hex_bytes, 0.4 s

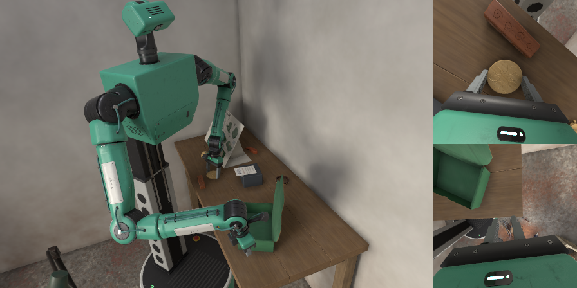R 31 838 688, 13 98 17, 41 10 -91, 28. L -112 999 1385, -16 98 -14, -69 -1 72, 76. Base. Camera 1016, -5 50 87, 100 9 0

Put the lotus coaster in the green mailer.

800800800800800800BDB8F079044B81880E79165F800800800
